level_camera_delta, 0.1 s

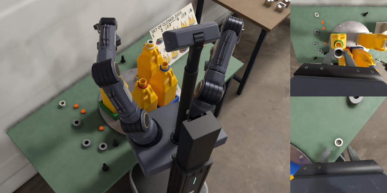R 424 1536 1261, 0 100 0, 99 0 -12, 56. L -186 1146 1078, -8 99 9, 77 0 64, 36. Base. Camera 1620, 0 81 58, 100 0 0

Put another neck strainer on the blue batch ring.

R500515500 L501516500500500500464
